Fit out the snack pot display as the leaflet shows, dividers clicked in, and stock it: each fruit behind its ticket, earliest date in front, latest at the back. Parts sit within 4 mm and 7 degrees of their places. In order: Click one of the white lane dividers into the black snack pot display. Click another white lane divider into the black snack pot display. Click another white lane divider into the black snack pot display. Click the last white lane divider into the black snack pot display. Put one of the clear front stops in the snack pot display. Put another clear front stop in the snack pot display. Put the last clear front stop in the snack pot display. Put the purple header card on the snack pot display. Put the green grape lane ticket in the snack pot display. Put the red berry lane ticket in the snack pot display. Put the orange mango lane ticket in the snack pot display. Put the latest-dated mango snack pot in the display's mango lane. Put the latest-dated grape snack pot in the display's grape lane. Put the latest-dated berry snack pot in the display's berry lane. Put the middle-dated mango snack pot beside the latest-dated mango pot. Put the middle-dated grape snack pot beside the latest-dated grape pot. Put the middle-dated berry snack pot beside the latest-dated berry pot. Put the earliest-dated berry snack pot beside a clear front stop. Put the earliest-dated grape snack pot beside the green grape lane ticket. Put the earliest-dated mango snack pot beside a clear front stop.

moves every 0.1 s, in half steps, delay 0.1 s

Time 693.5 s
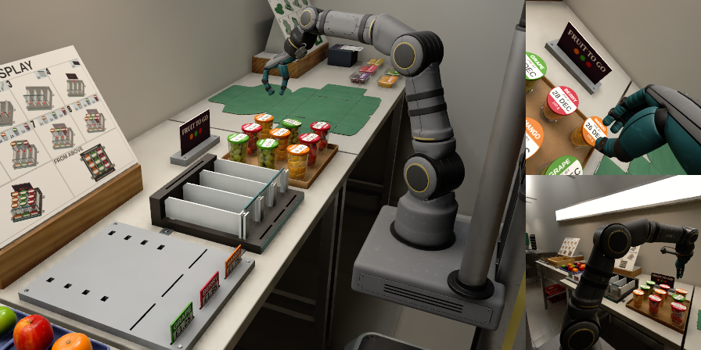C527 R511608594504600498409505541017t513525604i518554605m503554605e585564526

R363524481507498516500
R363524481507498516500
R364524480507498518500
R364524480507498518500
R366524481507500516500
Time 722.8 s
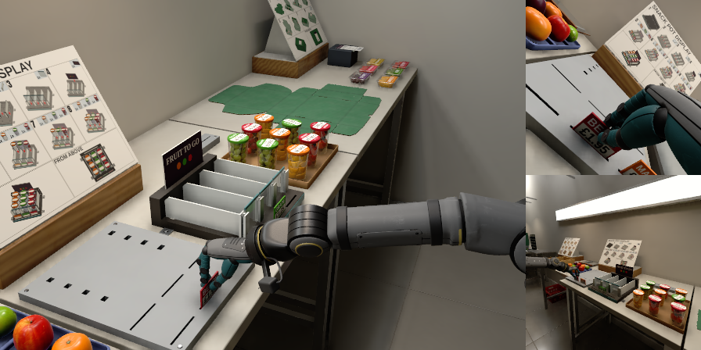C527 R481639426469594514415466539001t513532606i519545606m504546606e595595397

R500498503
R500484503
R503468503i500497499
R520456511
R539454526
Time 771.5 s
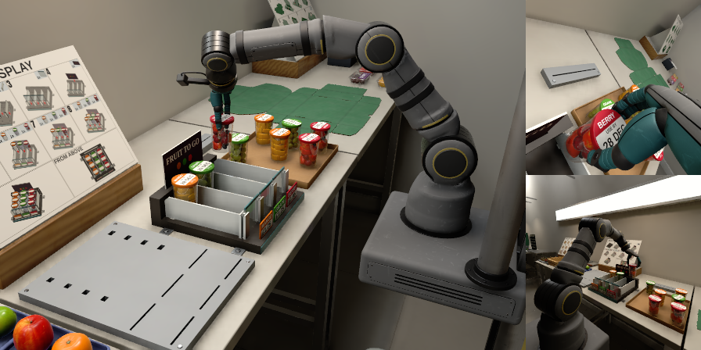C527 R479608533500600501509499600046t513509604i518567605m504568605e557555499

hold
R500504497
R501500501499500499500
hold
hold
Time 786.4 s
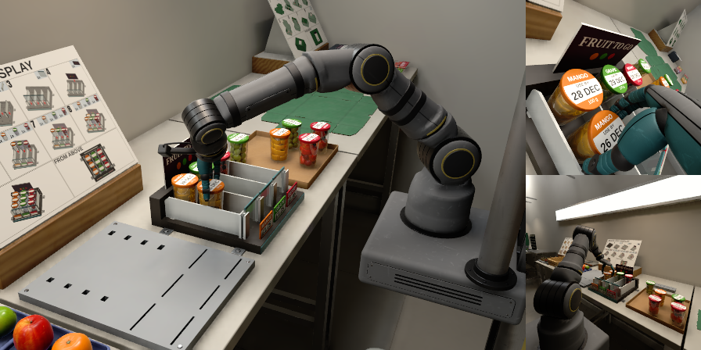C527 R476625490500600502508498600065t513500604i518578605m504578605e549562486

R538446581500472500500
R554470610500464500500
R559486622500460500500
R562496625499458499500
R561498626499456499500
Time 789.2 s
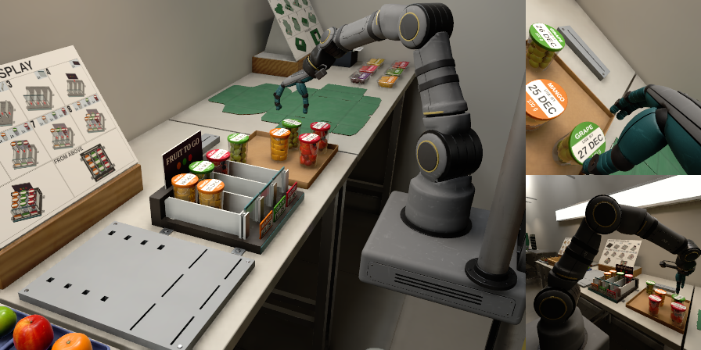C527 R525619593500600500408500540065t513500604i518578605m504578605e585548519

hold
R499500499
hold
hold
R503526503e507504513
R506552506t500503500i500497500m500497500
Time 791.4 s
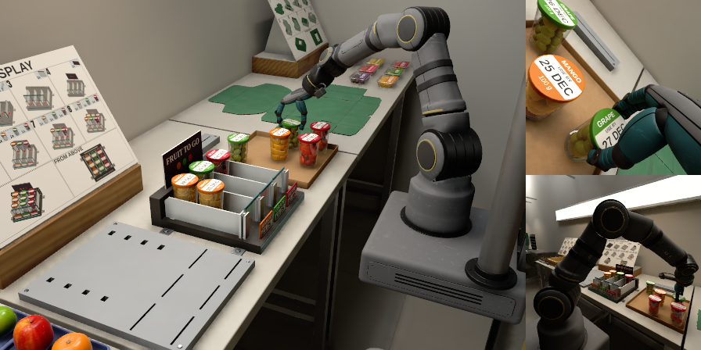C527 R525631593500600500408500540047t513509605i518568605m503569606e586551524

R496400490500504500500
R490382479500508500500
R479386456500518500500
R466404429500528500500
R455436404500540500500
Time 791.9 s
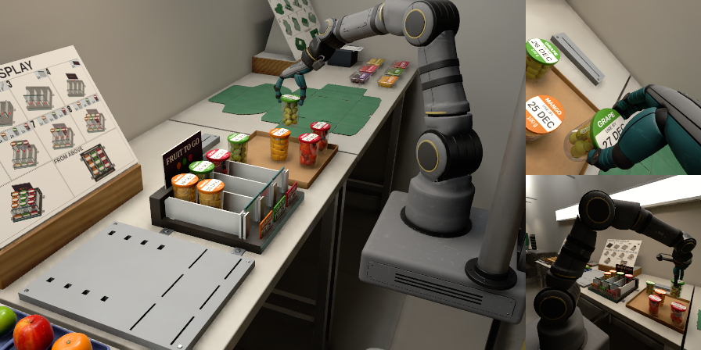C527 R523610589500600500411500546047t513509605i518568605m503569606e586546515

R446464390500546500500
R442484383499548501500
R441494378499550501500
R439498377499550501500
R441498378500552500500
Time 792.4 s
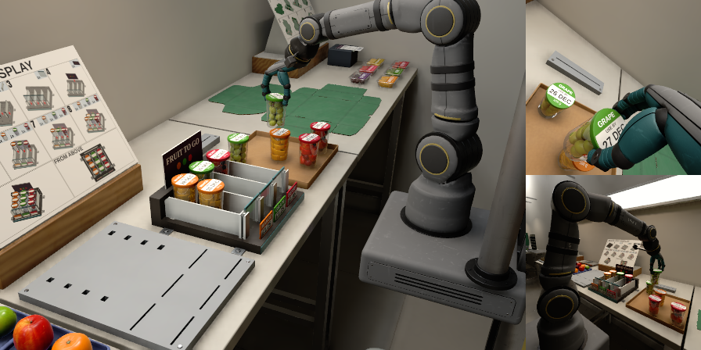C527 R512604564500600500432501573047t513509605i518568605m503569606e590541498

R439498380501552501500
R441496381501552501500
R441498381501552501500
R442498380500550500500
R441498378500550500500
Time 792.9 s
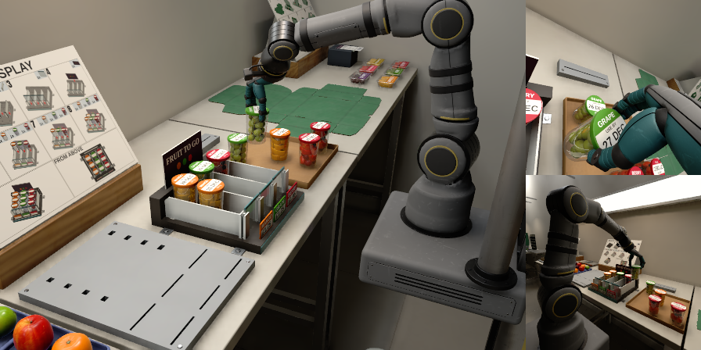C527 R499604538500600500464500593047t513509605i518568605m503569606e587541495

R441500378499550501500
R442508380499550501500
R446520387500548500500
R458538412500538500500
R472552441500526500500
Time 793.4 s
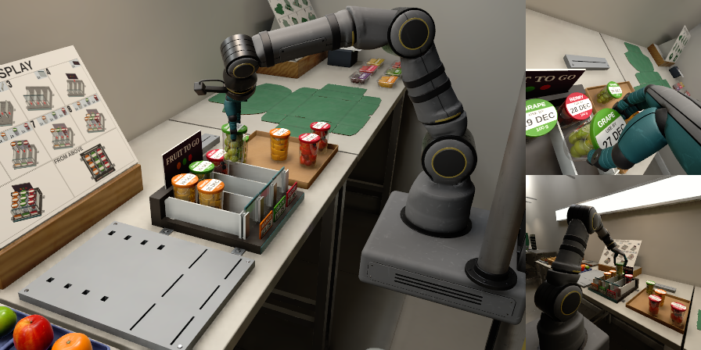C527 R486605512500600500500500600047t513509605i518568605m503569606e569547496

R486544472
hold
R500506500
hold
hold
hold
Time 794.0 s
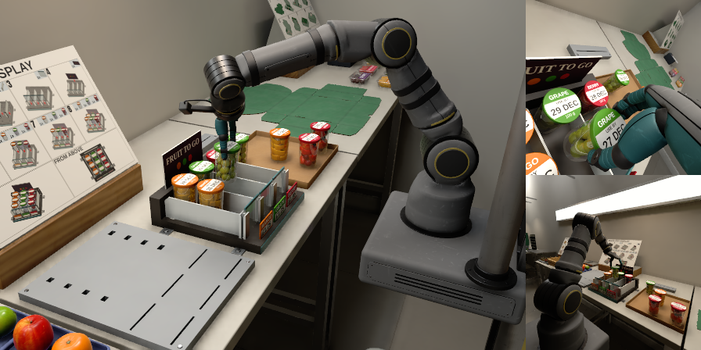C527 R484612506500600500508500600047t513509605i518568605m503569606e561552494

hold
hold
R503498503
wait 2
R500498503
hold
Rt500521496m501492498
R500512500500500497500
R497538500501500493500
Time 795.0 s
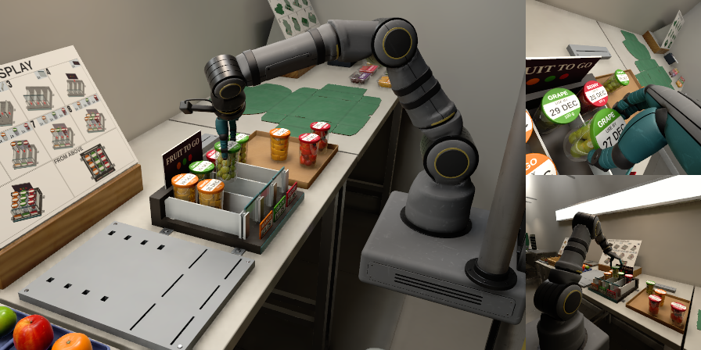C527 R484612506500600500508500600047t513509604i518568605m504569605e561552495

R496562499503502492500
R497574500e472524508
R500566500
R501550501
R500530500
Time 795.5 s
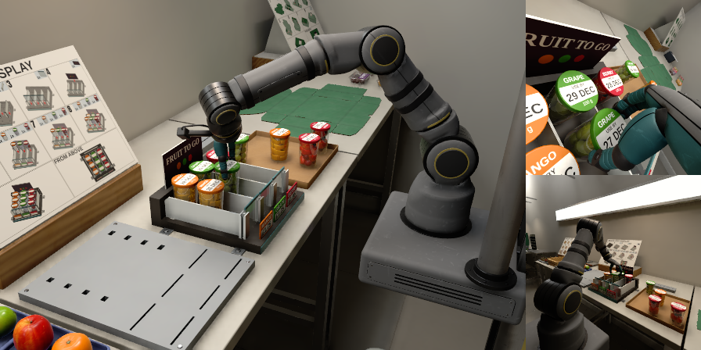C527 R484625506504600502509498600047t512509604i518568605m504569605e556556495

hold
hold
Rt502521497i499486498m500492498
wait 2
Rt501511499i500493499m500496499
Rt499500500i501500500m501500500
Rt500499500i500501500m500501500
Rt500499500i500502500m500502500
Rt500499500i500502500m500502500
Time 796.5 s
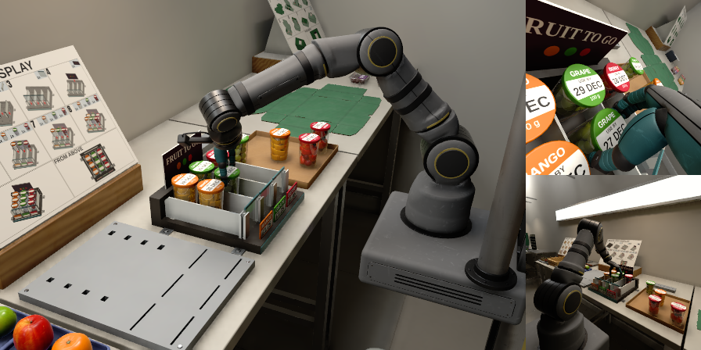C527 R484628506504600502509498600050t512507604i518570605m504570605e555556496

Rt500498500i500503500m500503500
Rt500492500i500508500m500508500
Rt501493500i500507500m500507500
Rt501496500
hold
R501498501
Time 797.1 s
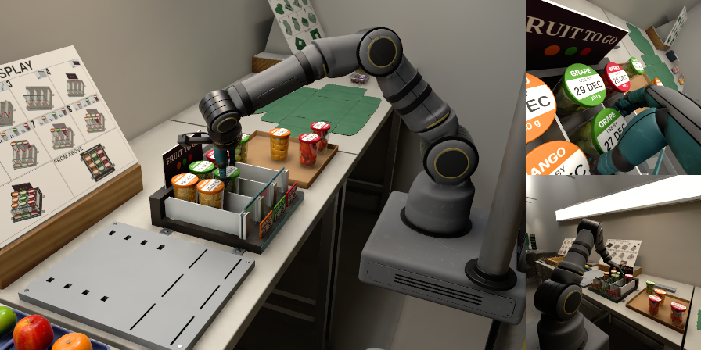C527 R484628506504600502508498600065t513501604i518578605m504578605e555556496

R501496501
R500494500m499500500
hold
hold
hold
R503466506
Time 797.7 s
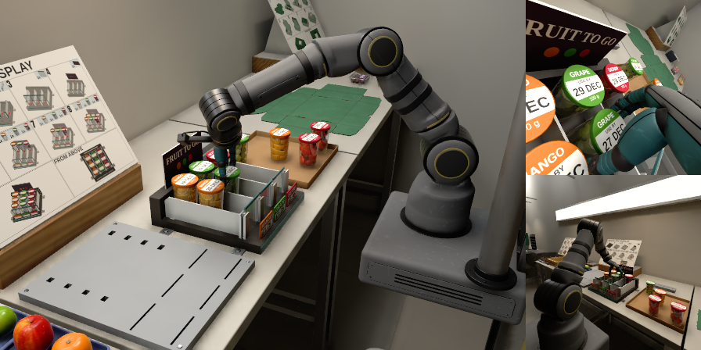C527 R484627506504600502508498600065t513501604i518578605m503578605e555556496

R510438513500504500500t500499500
R531432542500514500500
R554450574499526501500
R573474599499534501500
R582488610500538503500
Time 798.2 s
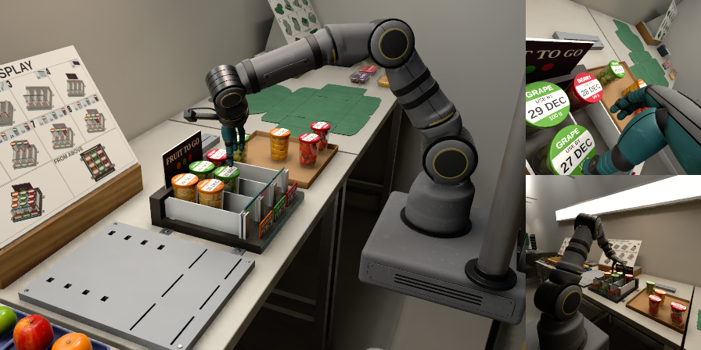C527 R489617514504600501518498598066t513500604i518578605m503578605e560552496

R585496613501540501500
R585498613500542500500
R585500610500542500500
R585500610500540500500
R583500612500540500500
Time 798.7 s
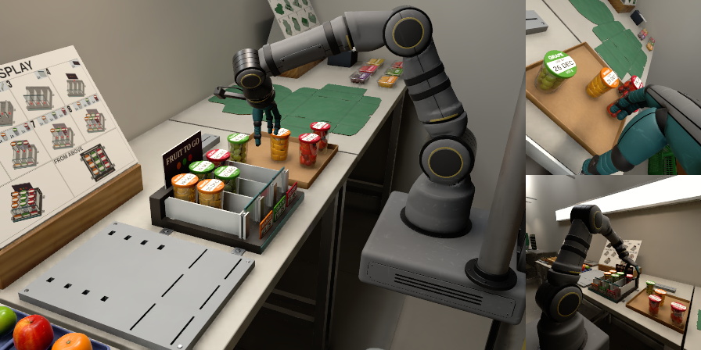C527 R507616538502600500546499589066t513500604i518578605m503578605e570547500

R583500612500540500500
R583500612501540501500
R585498613501540501500
R585498613501540501500
R583500612501540501500e504510544
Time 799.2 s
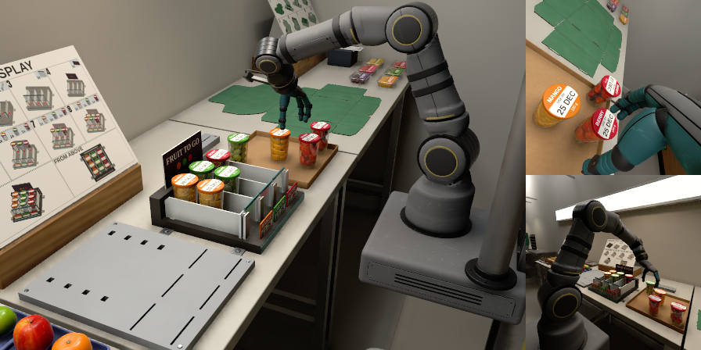C527 R525616562501600500571499571066t513500604i518578605m503578605e574547505

R583500612501540501500
R583502609500540500500
R571510593500534500500
R556518574501528501500
R534516545501516501500
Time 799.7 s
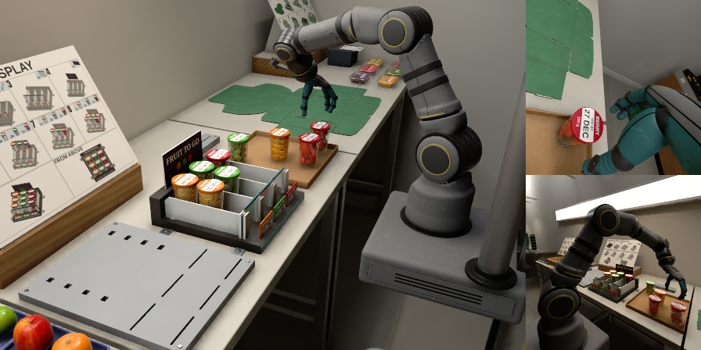C527 R542617585500600499588500548066t513500604i518578605m503578605e574550515

hold
hold
R500500500
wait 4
R499500499
hold
hold
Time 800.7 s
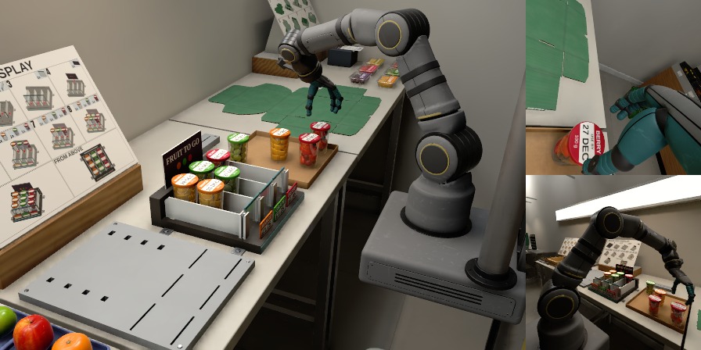C527 R545619589500600500590500543066t513500604i518578605m503578605e573552518

hold
R500526500
R500552500t500504500i500497500m500497500
R500566500t500506500i500495500m500495500
R499560501500502500500t500506500i500495500m500495500
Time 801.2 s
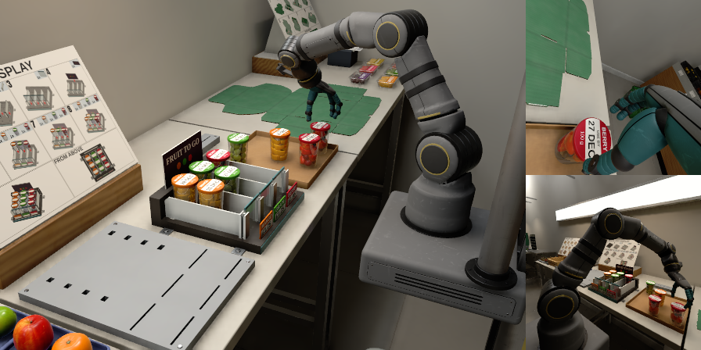C527 R545624588500600500590500543063t513501604i518577605m503577605e573552519

R500542500t500506500i500495500m500495500
R499522501t500506500i500495500m500495500
R500510500t500501500i500495500m500495500
Rt500499500i500499500m500495500
Rt500501500m501500500
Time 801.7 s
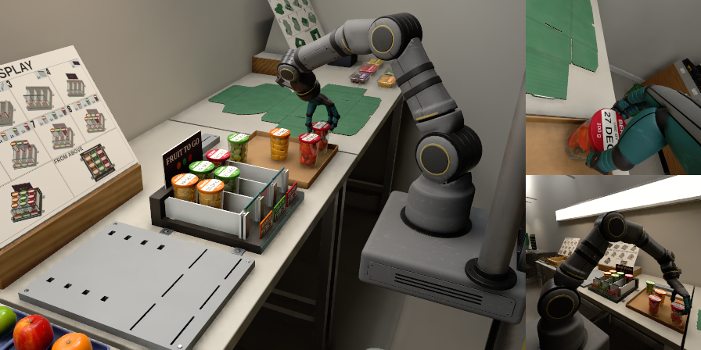C527 R545631588500600500590500543051t513506604i518570605m503570605e571554521

R500502500t500510500i500495500m500499500
Rt501518498i499490499m500497499
Rt501522497i499486499m500493499
hold
Rt501521497i500484498m500491499
hold
R500494500
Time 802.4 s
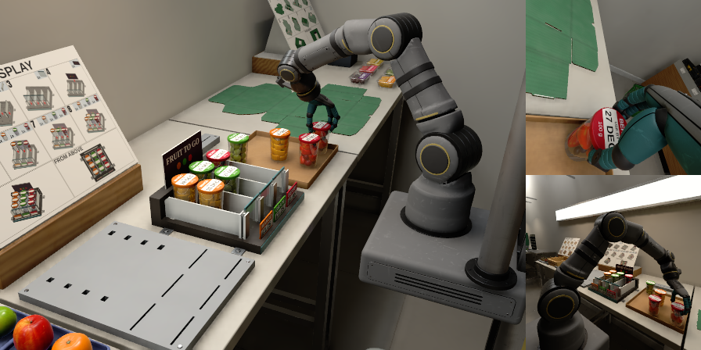C527 R545632588500600500590500543047t513510604i518569605m503569605e571554521

R500466500
R499432499500496500500
R490398490500482500500
R479384476500466500500
R465398456500442500500
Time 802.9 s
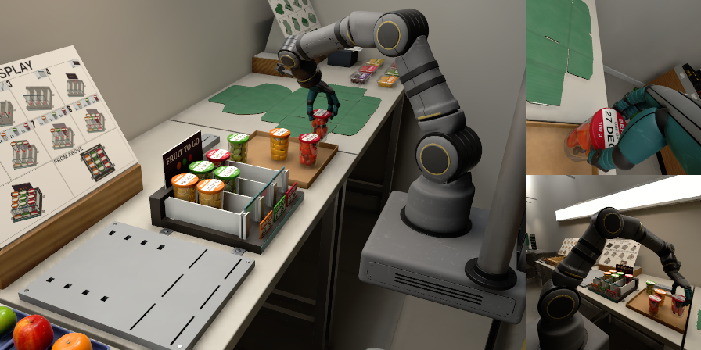C527 R544620587500600500588500548047t513510604i518569605m503568605e573552518

R453422442501422499500
R448452433501408499500
R445472431500404500500
R444488429500404500500
R442494431500404500500
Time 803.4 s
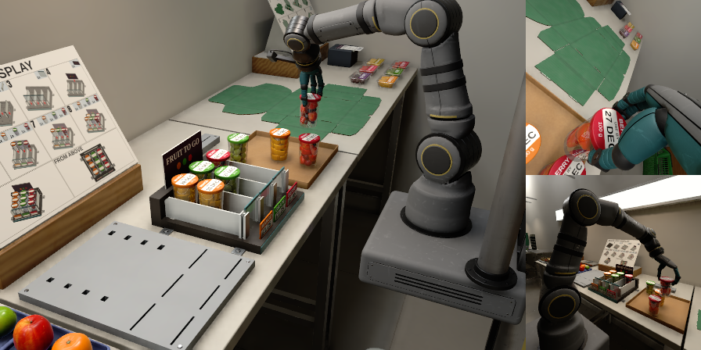C527 R534606574500600500545500589047t513510604i518569605m503568605e583543503

R442498431500404500500
R444498432500404500500
R444498432500404500500
R444498432499402501500
R444500432499402501500
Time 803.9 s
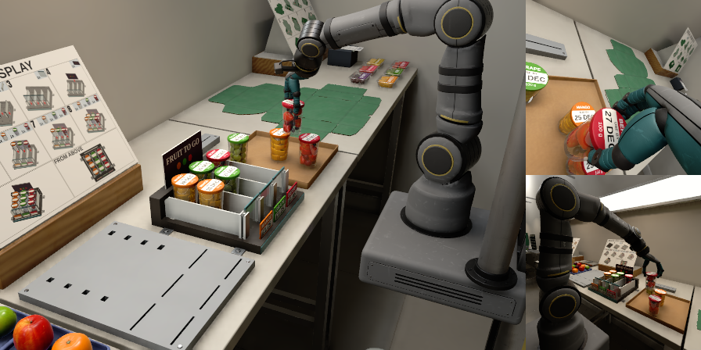C527 R522606559501600501474500597047t512510604i518569605m503568605e594540493

R444498432499404501500
R442498433499404501500
R442498433499404501500
R442498433499404501500
R442498433499404501500
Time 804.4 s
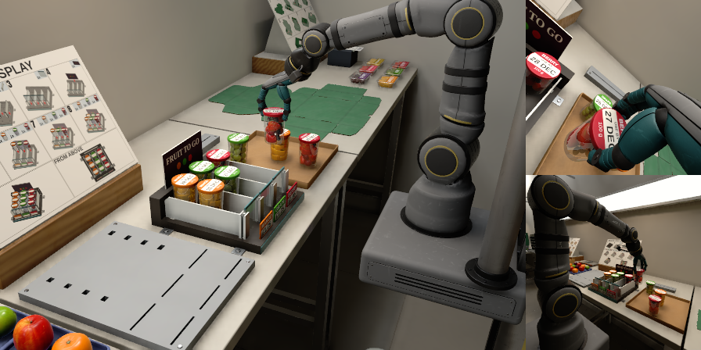C527 R510606544501600500416500555046t512510604i518569605m503568605e597540491

R442498433499402501500
R441500432499402501500
R441504432499402501500
R444510432499404501500
R451524442497418500500
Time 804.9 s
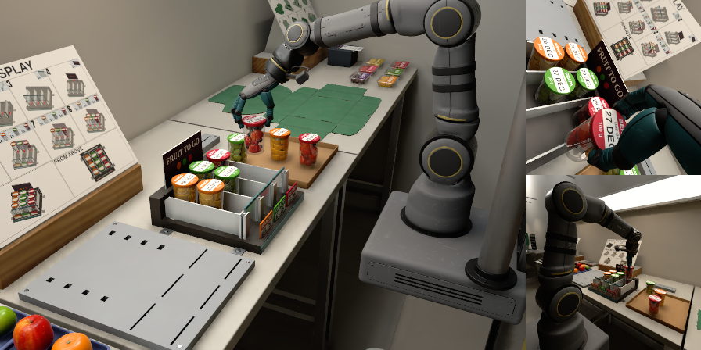C527 R498607529500600501401501486046t512510604i518569605m503568605e589541495

R460536455497436500500
R476532473497462500500t503522497i499485498
hold
hold
hold
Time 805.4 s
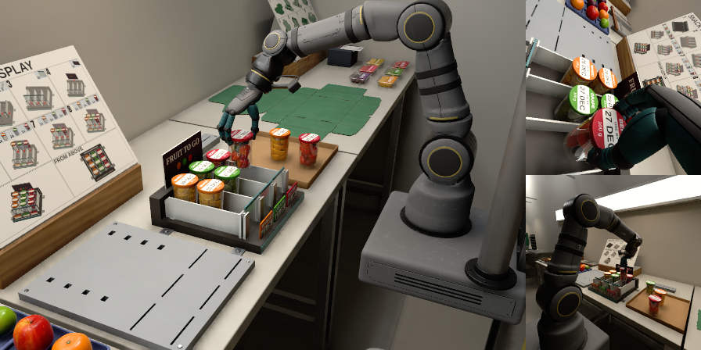C527 R491612522500600501413500451046t514510604i518569605m503568605e579544500

R500500500499500501500
hold
Rt500521496
hold
R500498503
hold
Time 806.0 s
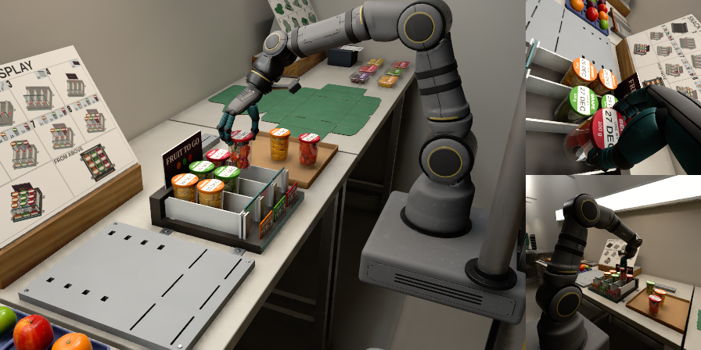C527 R491612521499600500413500451046t513510604i518569605m503568605e579544500

R501512504
R503538506503500503500
R503562506
R501574504503500503500
R501568501
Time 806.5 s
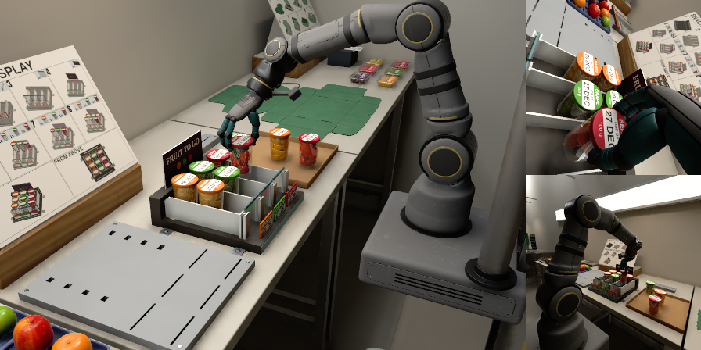C527 R491617522499600501413499451046t513510604i518569605m503568605e578544501

R501552501
R501530501
R501514501
hold
hold
